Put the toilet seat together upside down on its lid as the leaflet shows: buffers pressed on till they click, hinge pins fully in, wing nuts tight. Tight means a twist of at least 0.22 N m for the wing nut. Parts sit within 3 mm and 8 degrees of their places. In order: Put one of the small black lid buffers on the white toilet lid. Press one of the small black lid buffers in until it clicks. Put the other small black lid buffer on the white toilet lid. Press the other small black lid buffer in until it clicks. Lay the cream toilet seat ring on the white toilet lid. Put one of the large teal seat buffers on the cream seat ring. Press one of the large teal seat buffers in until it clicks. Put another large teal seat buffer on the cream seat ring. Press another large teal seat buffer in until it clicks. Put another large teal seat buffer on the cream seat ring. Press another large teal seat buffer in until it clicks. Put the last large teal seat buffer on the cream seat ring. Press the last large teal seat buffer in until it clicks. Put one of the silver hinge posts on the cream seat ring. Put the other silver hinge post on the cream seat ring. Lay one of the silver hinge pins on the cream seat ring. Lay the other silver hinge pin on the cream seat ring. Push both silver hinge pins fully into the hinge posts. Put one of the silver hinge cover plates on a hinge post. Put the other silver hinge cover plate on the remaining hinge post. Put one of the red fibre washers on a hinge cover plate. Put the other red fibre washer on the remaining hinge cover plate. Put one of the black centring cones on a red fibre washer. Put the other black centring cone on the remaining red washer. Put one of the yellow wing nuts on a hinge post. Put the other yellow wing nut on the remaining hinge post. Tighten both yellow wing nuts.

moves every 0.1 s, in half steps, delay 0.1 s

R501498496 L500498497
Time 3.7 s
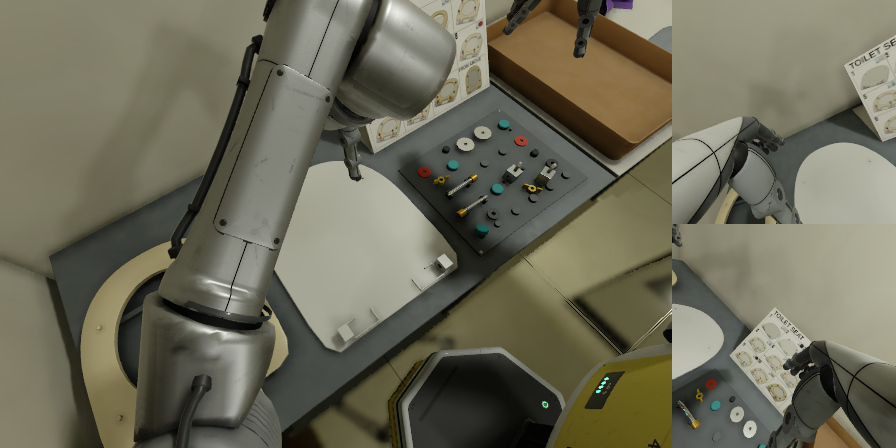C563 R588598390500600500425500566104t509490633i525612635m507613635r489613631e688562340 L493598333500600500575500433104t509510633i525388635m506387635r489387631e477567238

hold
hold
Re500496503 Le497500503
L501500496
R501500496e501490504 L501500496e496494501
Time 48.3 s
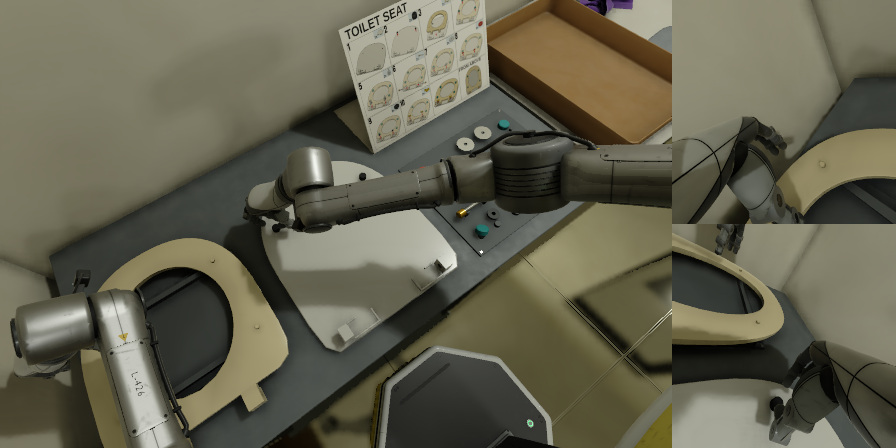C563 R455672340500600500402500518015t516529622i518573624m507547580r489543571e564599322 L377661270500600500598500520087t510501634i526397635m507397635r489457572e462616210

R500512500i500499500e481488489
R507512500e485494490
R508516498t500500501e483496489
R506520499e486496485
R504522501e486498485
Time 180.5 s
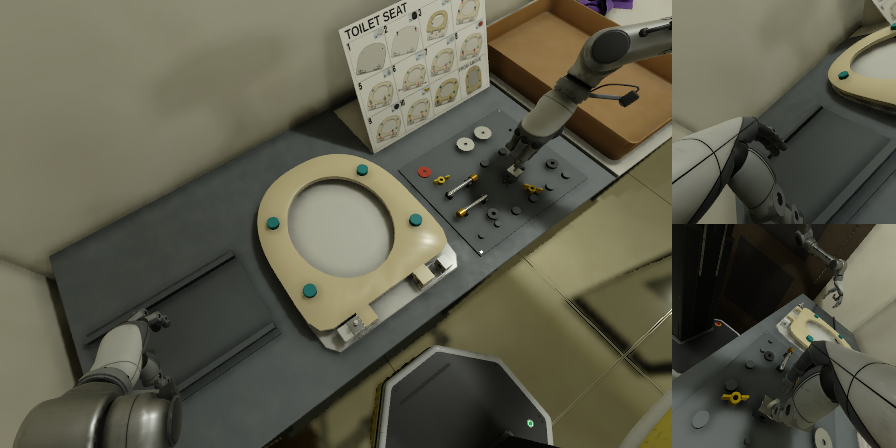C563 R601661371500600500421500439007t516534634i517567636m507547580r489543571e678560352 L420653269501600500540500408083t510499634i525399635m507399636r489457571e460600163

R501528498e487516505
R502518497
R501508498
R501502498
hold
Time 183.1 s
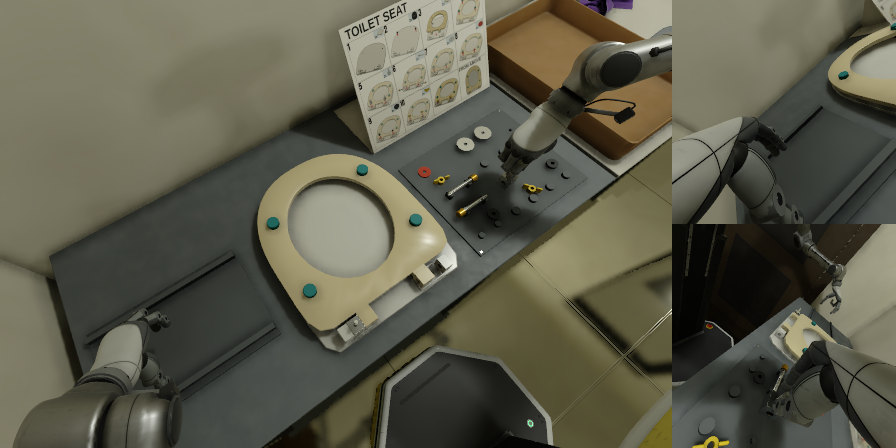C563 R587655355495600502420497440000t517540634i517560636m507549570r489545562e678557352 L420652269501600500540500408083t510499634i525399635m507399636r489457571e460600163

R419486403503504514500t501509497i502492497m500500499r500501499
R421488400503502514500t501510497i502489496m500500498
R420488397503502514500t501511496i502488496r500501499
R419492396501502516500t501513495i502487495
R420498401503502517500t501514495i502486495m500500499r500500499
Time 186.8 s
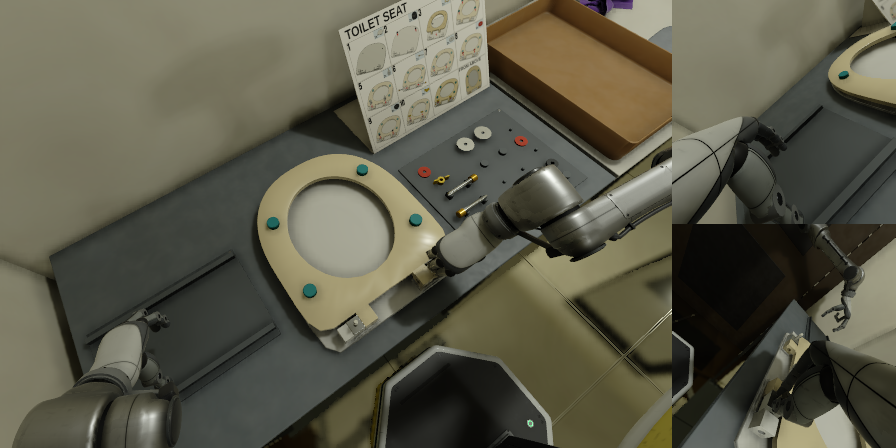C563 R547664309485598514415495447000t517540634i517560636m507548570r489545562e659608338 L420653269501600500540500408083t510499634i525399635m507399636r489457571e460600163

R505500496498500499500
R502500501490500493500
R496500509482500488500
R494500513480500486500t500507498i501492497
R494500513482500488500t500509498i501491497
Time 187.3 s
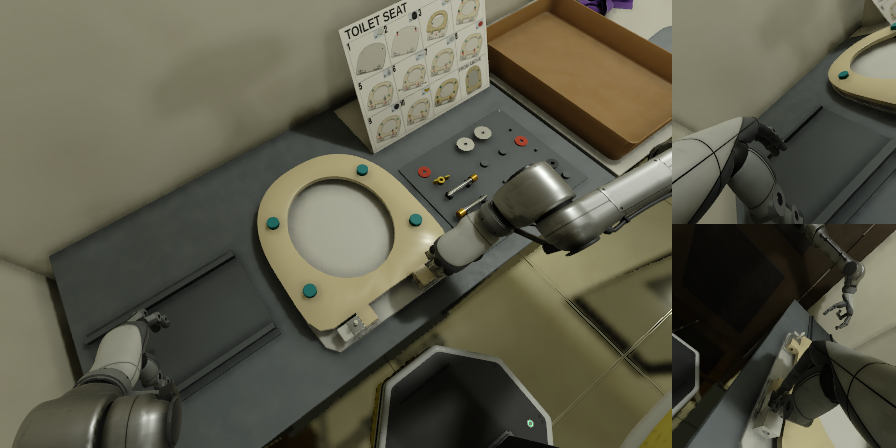C563 R547665310492599506415496447000t517540634i517560636m507548570r489545562e654604344 L420653269501600500540500408083t510499634i525399635m507399636r489457571e460600163

R497500508487500491500t501510497i502490496m500501499r500501499
R499502502492500497500t500508497i501492497
Rt500506498i501494498
R503500499t500507498i501493498
R503500499500500500500t500508498i501492498
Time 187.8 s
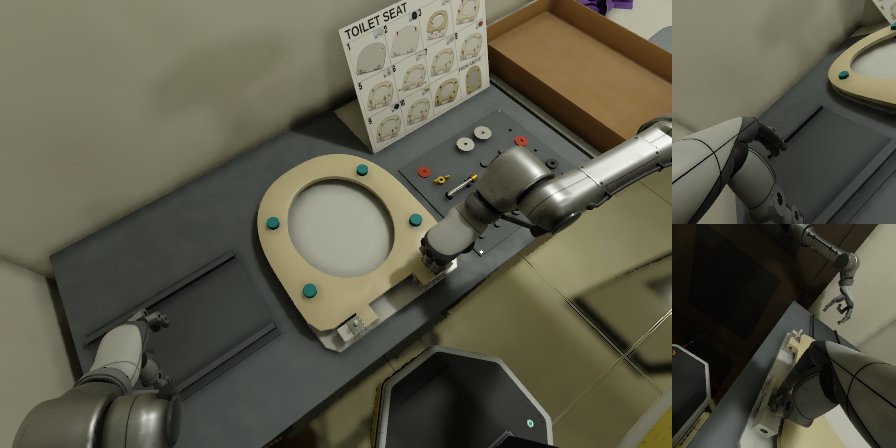C563 R546665311497600497415496448000t517540634i517560636m507549569r489546561e652601347 L420653269501600500540500408083t510499634i525399635m507399636r489457571e460600163

Rt500509497i501491497m500500499
Rt500506498i501494498
Rt500502499i500498499m500500501
Rt500499500i500501500m500500501
Ri500501500
Rt500499500i500501500
Rt500499500i500502500
Rt499497500i499504500
Rt499493500i499509499m500499503r500499503
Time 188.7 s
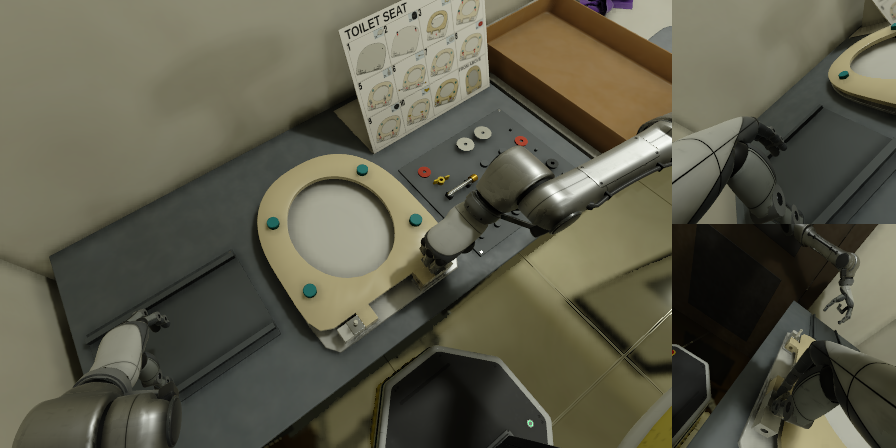C563 R546665311497600497415496448001t517538634i517562636m507549570r489546561e652601347 L420653269501600500540500408083t510499634i525399635m507399636r489457571e460600163

Rt499495500i499507500m500499505r500498506
Ri500504500m500501504r500497507
Rm500499506r500499506
Ri500499500
Rm500499504r500500502
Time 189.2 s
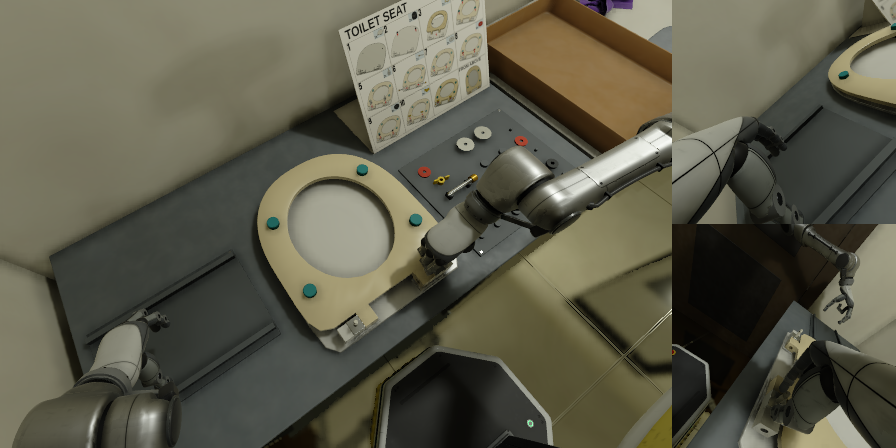C563 R546665311497600497415496448010t516533634i517569636m507547577r489544569e652601347 L420653269501600500540500408083t510499634i525399635m507399636r489457571e460600163

Rm500500502
Rr500500501
R503494499r500500501
R503474499
R505454503500504500500
R515450520500522500500
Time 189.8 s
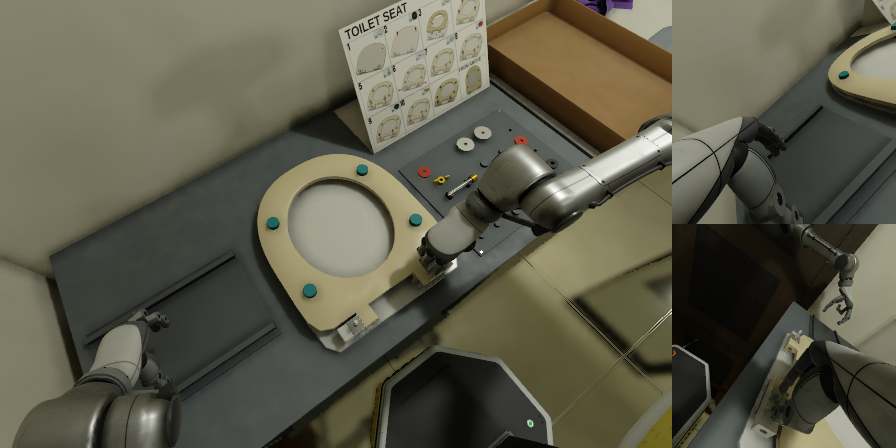C563 R546663311497600497415496447009t516533634i517569636m507547579r489544571e652600347 L420653269501600500540500408083t510499634i525399635m507399636r489457571e460600163

R525456539500542500500
R534468550500556500500
R540480559501564498500
R540490561503568499500
R540496561503568499500e547542431
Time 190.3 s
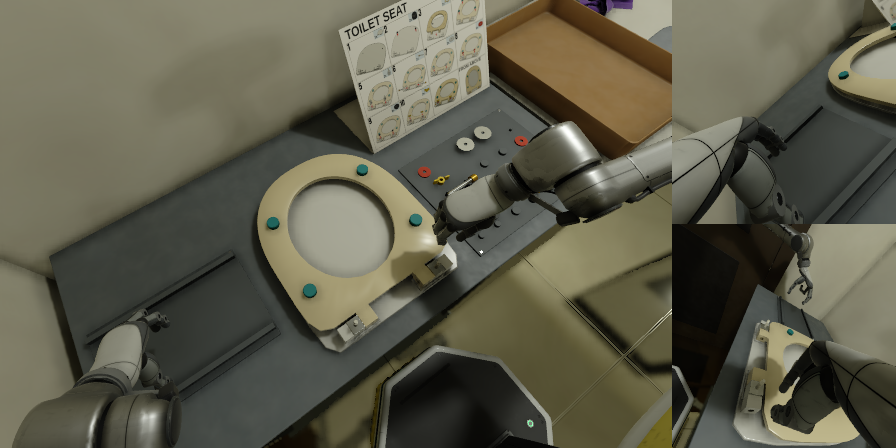C563 R554652323497600499400496492009t516533634i517569636m507547579r489544571e669603337 L420653269501600500540500408083t510499634i525399635m507399636r489457571e460600163

R539498560503568499500
R539500560503568499500
R539502560503568499500
R540504562503568499500
R539504560501566498500
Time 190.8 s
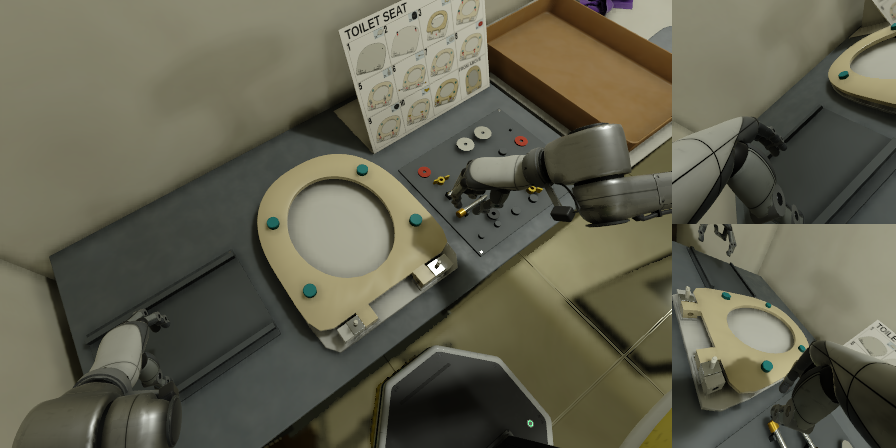C563 R563652339497600501412497547009t516533634i517569636m507547579r489544571e675612323 L420653269501600500540500408083t510499634i525399635m507399636r489457571e460600163

R536506554502560497500
R526510537504544498500
R515514520503526499500
R509510508501512498500
hold
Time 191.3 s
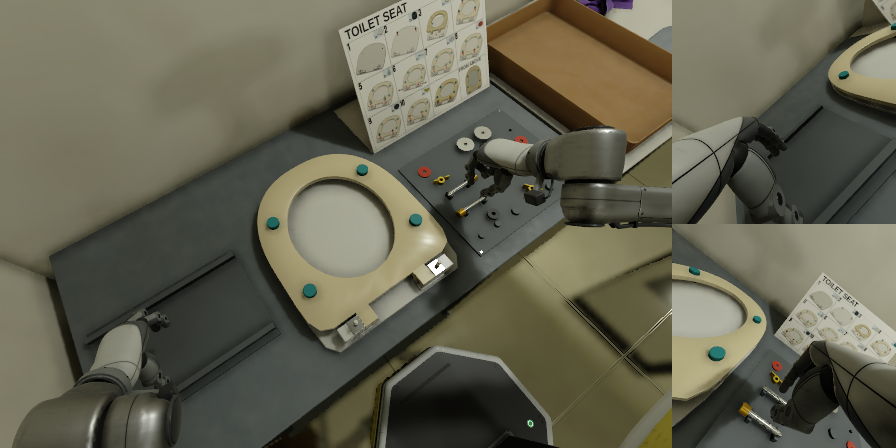C563 R570654351498600502443497582009t516533634i517569636m507547579r489544571e672621313 L420653269501600500540500408083t510499634i525399635m507399636r489457571e460600163

hold
hold
hold
R504518498
R506538495
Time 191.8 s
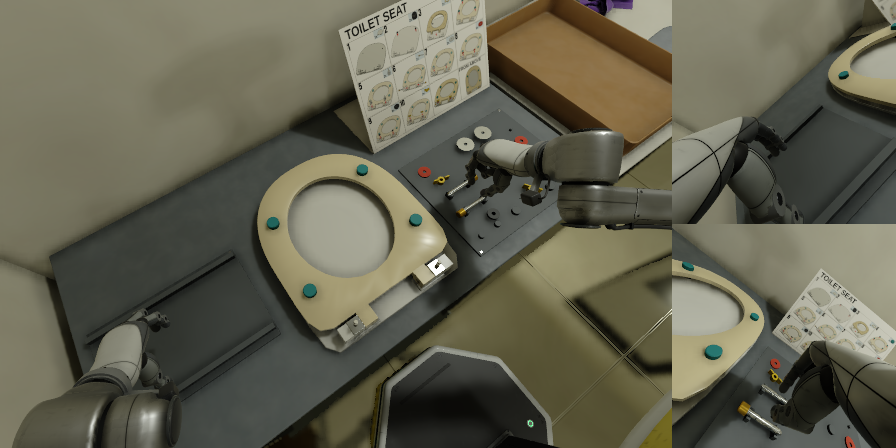C563 R571656351499600502443497582009t516533634i517569636m507547579r489544571e672621312 L420653269501600500540500408083t510499634i525399635m507399636r489457571e460600163

R508550491502502501500e507508478
R508554491
R505550493
R502540497499500502500
R503530499
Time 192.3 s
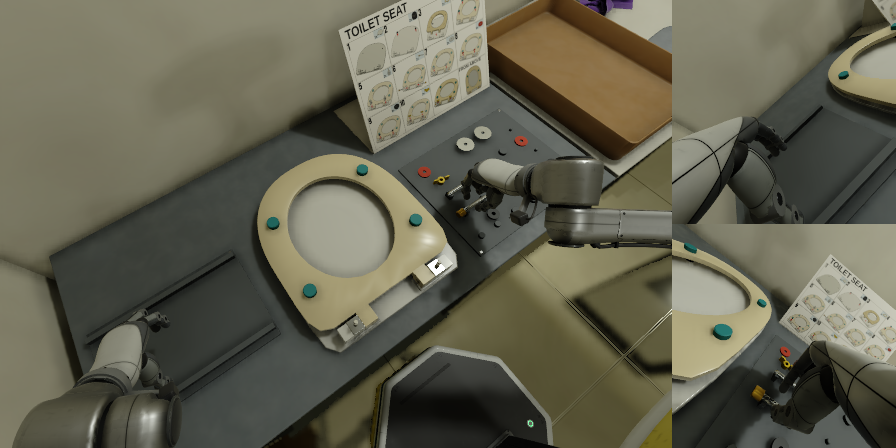C563 R572670350498600503444497583009t516533634i517569636m507547579r489544571e673623307 L420653269501600500540500408083t510499634i525399635m507399636r489457571e460600163

R503520499
R503508499
hold
hold
Rt500503500i500496500
Rt501505500i500495500
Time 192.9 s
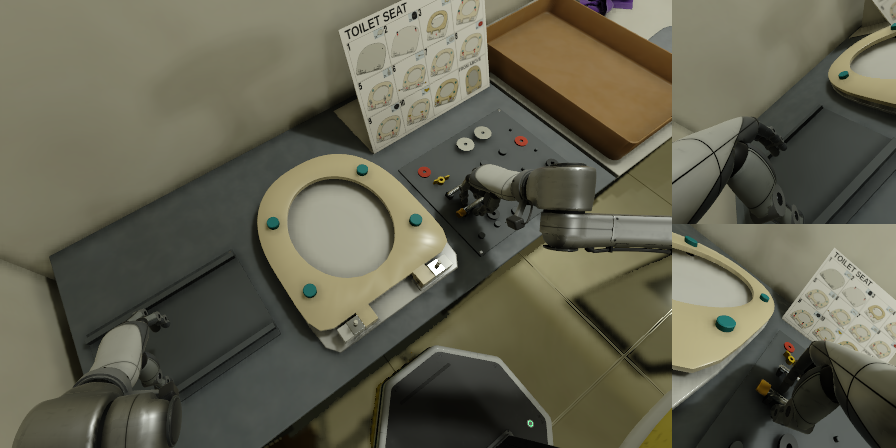C563 R572672350498600502444497583008t516533634i517568636m507547579r489544571e673624305 L420653269501600500540500408083t510499634i525399635m507399636r489457571e460600163

Ri501494500
Rt501504500i501494500
Rt501504500i501494500
Rt500499500i500494500m500500501
Rt500503499i500496499
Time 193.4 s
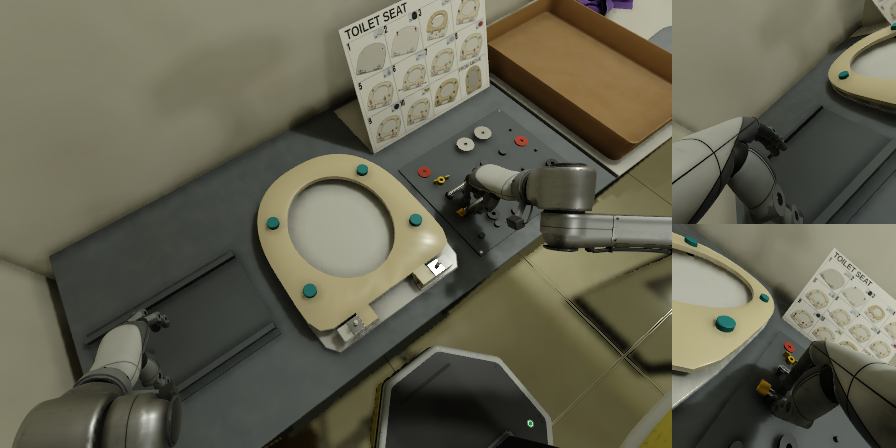C563 R572672350498600502444497583000t516537635i518561636m507547580r489544571e673624305 L420653269501600500540500408083t510499634i525399635m507399636r489457571e460600163

Rt501509497i502491496m500500498r500500498
Rt501516495i502488494m500500496r500500497
Rt501516495i502487495r500500497
Rt501515495i502487495m500500497r500500497
Rt501514495m500500497r500500497
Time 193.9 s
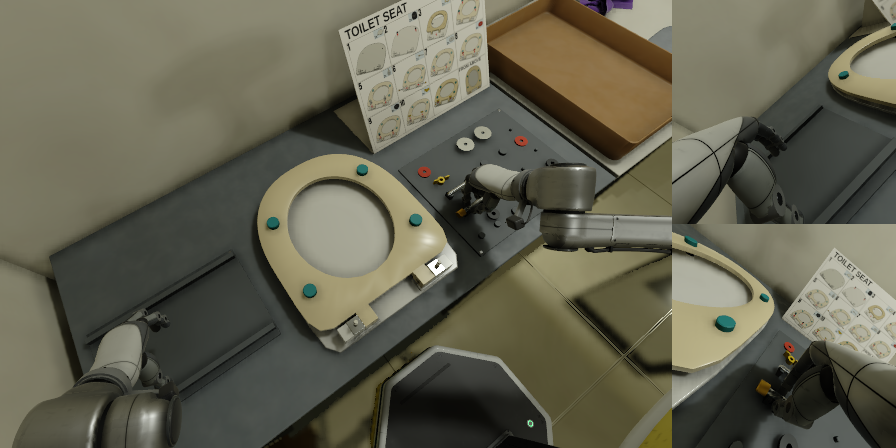C563 R572672350498600502444497583000t517539634i517559635m507547576r489544568e673624305 L420653269501600500540500408083t510499634i525399635m507399636r489457571e460600163

Rt501514496m500500497r500500497
Rt501514496m500500497r500500497
Rt501514496m500500497r500501497
Rt501514495m500500497r500501497e503486524
Rt501514495m500500497e510460563
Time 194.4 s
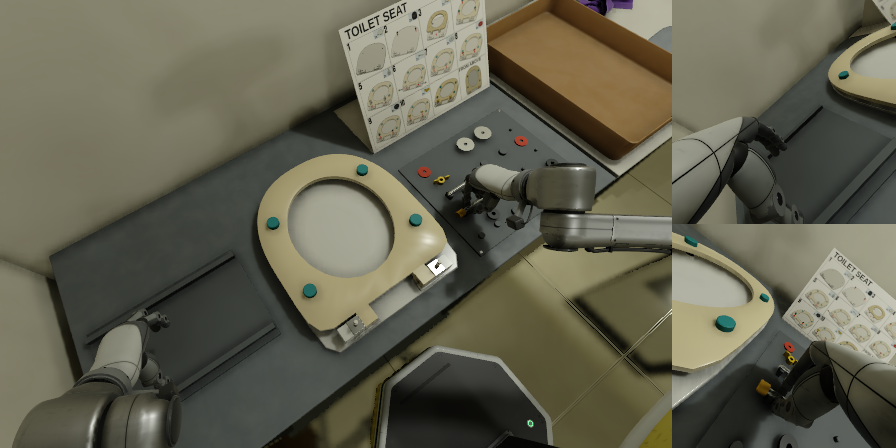C563 R572672350498600503444497583000t517539634i517559635m507547571r489544563e673623307 L420653269501600500540500408083t510499634i525399635m507399636r489457571e460600163

Rt501514495m500500497r500501498e511442587
R502500501t501514496m500501498e504436590
Rt501514495m500501498r500501499e497432590
Rt501514495r500501499e490432585
Rt501515495e482432580
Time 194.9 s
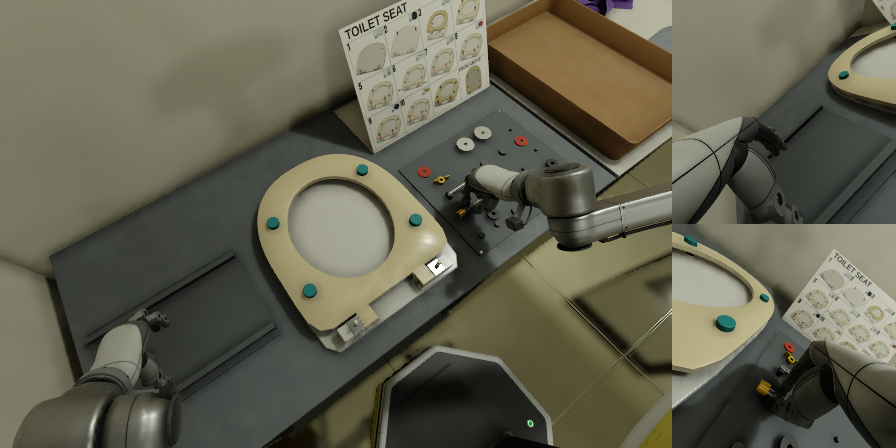C563 R572673350498600503444496583000t517538634i518559635m507548568r489546561e674606330 L420653269501600500540500408083t510499634i525399635m507399636r489457571e460600163

Rt501514495e475432575
Rt501514495e469434571
Rt501514495e465436566
Rt501514495e460436562
Rt501514495e456438557
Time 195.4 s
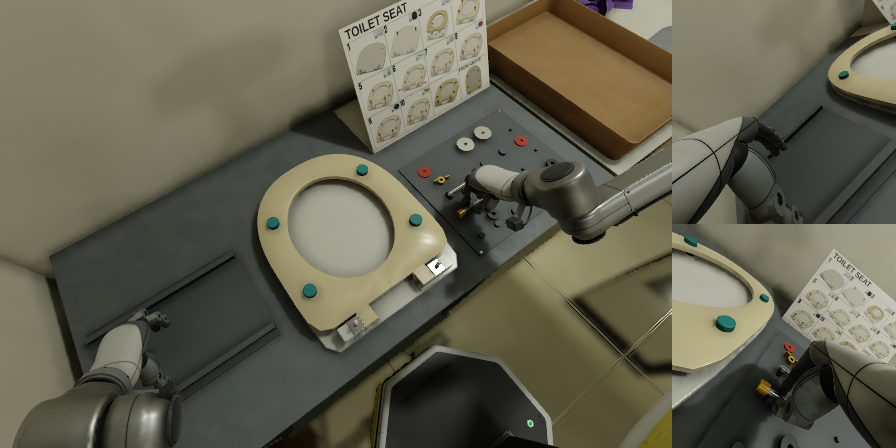C563 R572673350498600503444496583000t517538634i518559635m507548568r489546560e666589348 L420653269501600500540500408083t510499634i525399635m507399636r489457571e460600163

Rt501514495e449438553
Rt501514495e447440549
R501484498t501514495e461448536
R499466497t501514495e484462520
R482452483t501514496e481480514
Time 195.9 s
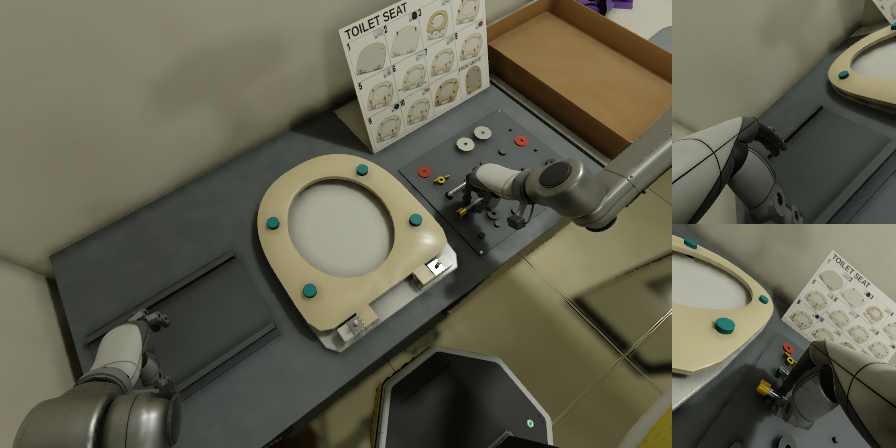C563 R572670350498600503444496583000t517539634i518559635m507548568r489546560e657577358 L420653269501600500540500408083t510499634i525399635m507399636r489457571e460600163

R458446459t501514496e458498515
R434446438t501514496e429516515
R418450425t501514495e404528512
R410454419498500499500t501514495e385536506
R408460415t500514495e376540497
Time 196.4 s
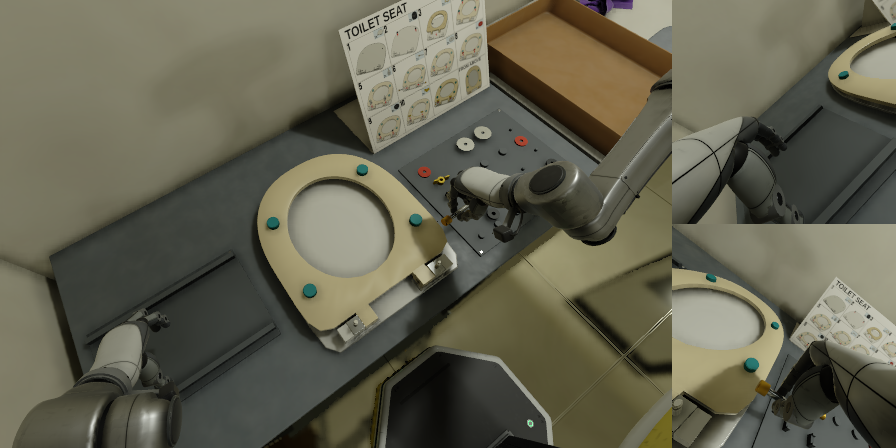C563 R553656333498600502444497583000t517539634i518559635m507548568r489546560e637580361 L420653269501600500540500408083t510499634i525399635m507399636r489457571e460600163

R407470412t500514495e370544484
R407480412t500514495e362534476
R407490412499500502500t500514495e361528466
R406494411t500514495e372532454
R406496411t500514496e380532442
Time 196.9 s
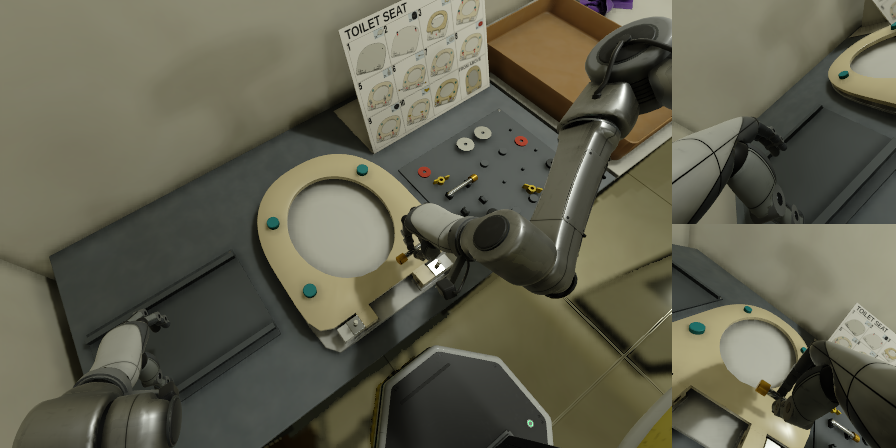C563 R527651309498600501444498583000t517539634i518559635m507548568r489546560e600590353 L420653269501600500540500408083t510499634i525399635m507399636r489457571e460600163

R406498411497498501500t500514496e387526435
R407498412t500514495e396522429
R407498412t500514495e400518422
R408500415t500514495e408512418
R411506417499500502500t500514495e415506415
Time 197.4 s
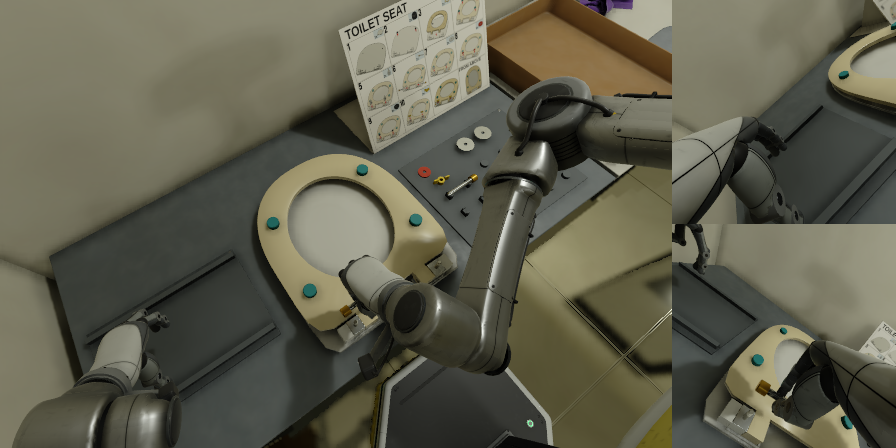C563 R500652285499600500444499583000t517539634i518559635m507548567r489546560e571596333 L420653269501600500540500408083t510499634i525399635m507399636r489457571e460600163

R417530424t500514495e431510414
R428558431t500514495e448518413
R442570446t500514495e468526423
R460566463t500514495e487532433
R486554485t500514496
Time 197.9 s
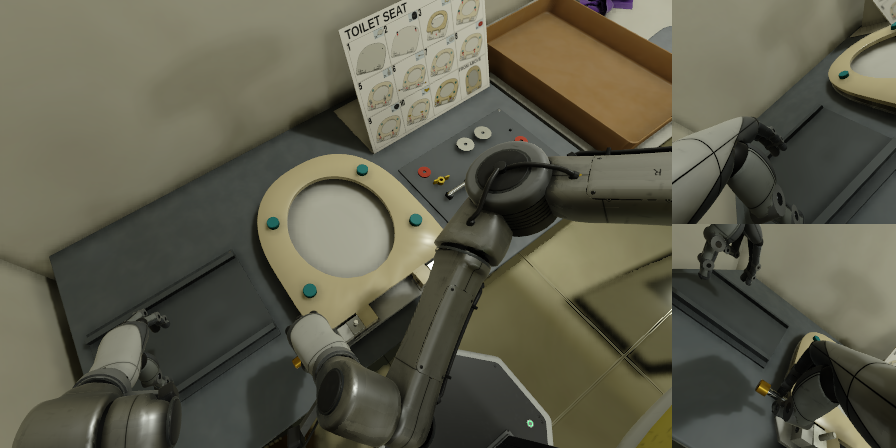C563 R482665269499600500444500583000t517539634i518559635m507548567r489546560e558600313 L420653268501600500540500408083t510499634i525399635m507399636r489457571e460600163

R511538505t500514496
R518522512498498503500t500514495
Rt500514495
Rt500514495
Rt500514495
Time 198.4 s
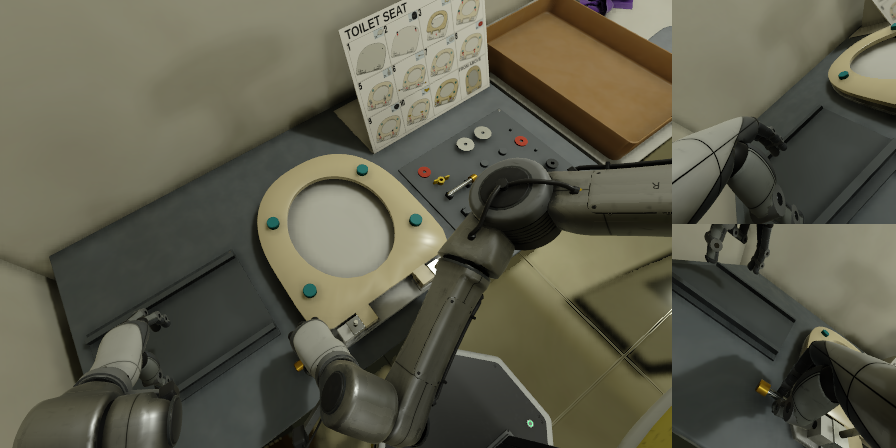C563 R482672269498600499443500582000t517539634i518559635m507548567r489546560e560604310 L420653269501600500540500408083t510499634i525399635m507399636r489457571e460600163

Rt500514495
Rt500514495
Rt500514495
Rt500514495
Rt500514496
Rt500514496
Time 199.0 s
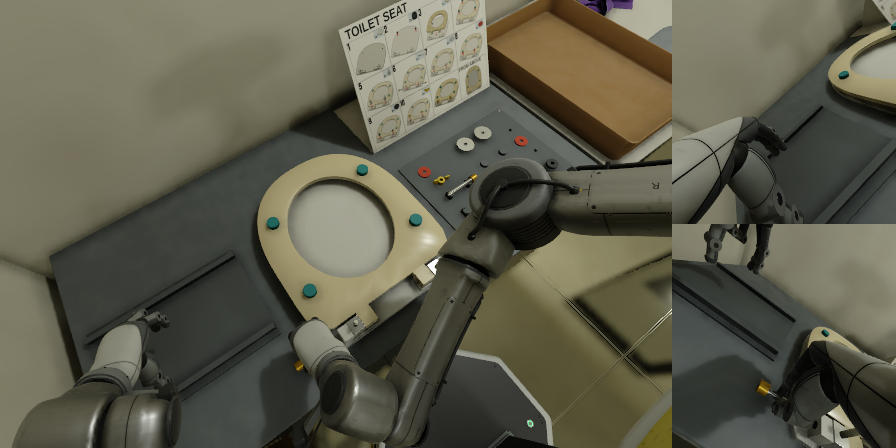C563 R482672269498600499443500583000t517539634i518559635m507548567r489546560e560604310 L420653269501600500540500408083t510499634i525399635m507399636r489457571e460600163

Rt500514495
R507498500t500514495
R512496501500498500500t500514495
R513496502t500514495
R513496502t500514495
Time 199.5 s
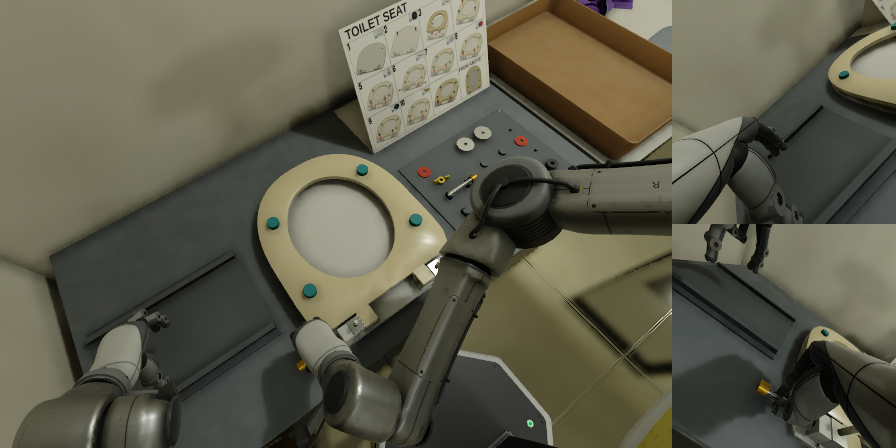C563 R484672269498600499443500582000t517539634i518559635m507548567r489546560e561605311 L420653269501600500540500408083t510499634i525399635m507399636r489457571e460600163

R512498503t500514495
R510498507t500514495
R508498506t500514495
R509498504t500514496
R511498505t500514496
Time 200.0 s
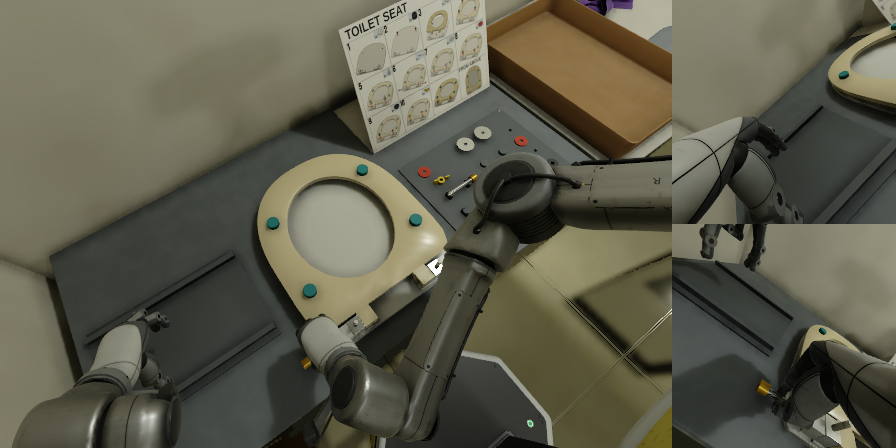C563 R486672271498600499443500582000t517539634i518559635m507548567r489546560e563605313 L420653269501600500540500408083t510499634i525399635m507399636r489457571e460600163

R511498505t500514495
R511498505t500514495
R511498505t500514495
R509498504t500514495
R509498504t500514495
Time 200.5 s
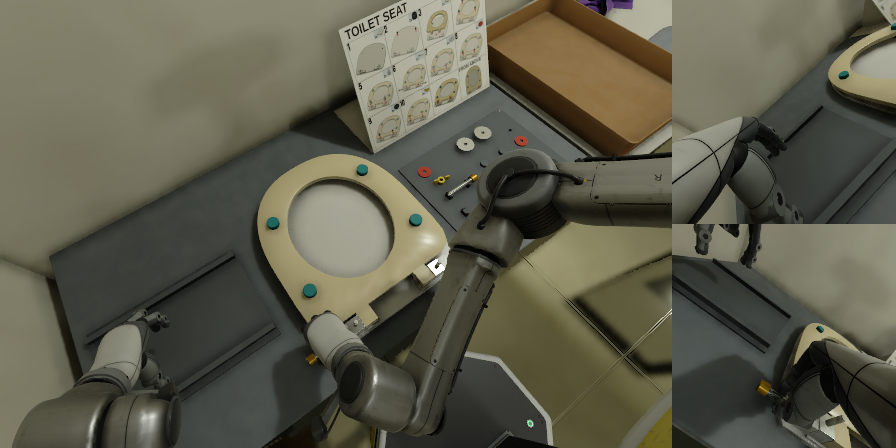C563 R488672272498600499443500582000t517539634i518559635m507548567r489546560e565606315 L420653269501600500540500408083t510499634i525399635m507399636r489457571e460600163

R511498505t500514495
R511498505t500514495e499494509
R509498504t500514495
Rt500514495
Rt500514496
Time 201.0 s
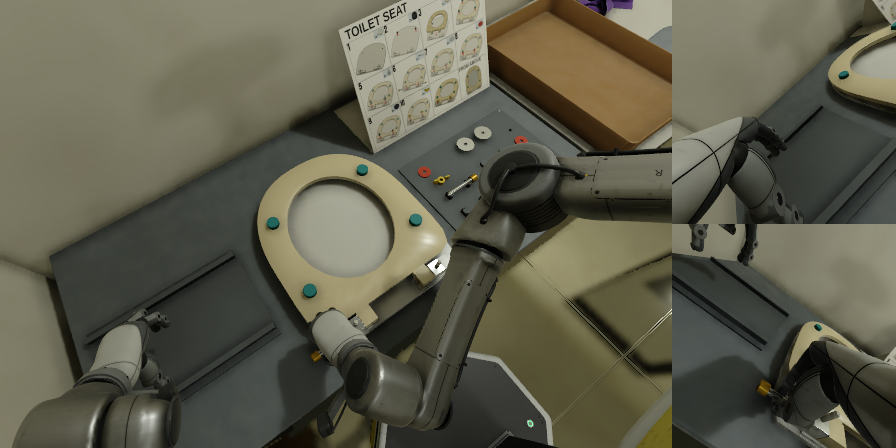C563 R490672273498600499443500582000t517539634i518559635m507548567r489546560e565605317 L420653269501600500540500408083t510499634i525399635m507399636r489457571e460600163

Rt500514496
Rt500514495
Rt500509497i502491497
Rt500502499i500498499
Rt500499500i500501500
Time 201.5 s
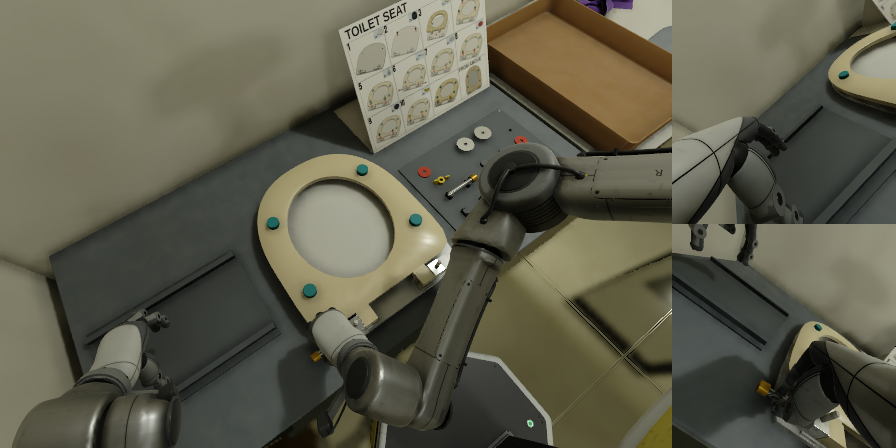C563 R490672273498600499443500582000t516538634i518559635m507548567r489546560e565605317 L420653269501600500540500408083t510499634i525399635m507399636r489457571e460600163

hold
Ri500501500
Rt500499500
Rt500497500i500502500
hold
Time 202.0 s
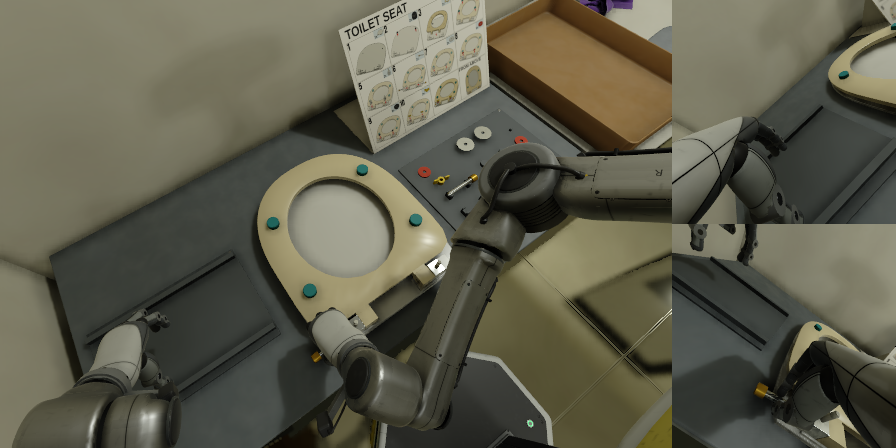C563 R490672273498600499443500582003t516536634i518561635m507548567r489546560e565605317 L420653269501600500540500408083t510499634i525399635m507399636r489457571e460600163

Rt500499500
Rt500501500i499503500m500499505r500498505
R504498501r500497507
R506498499m499499508r500498508
R505498496i500501500r500499506
Rm500501504
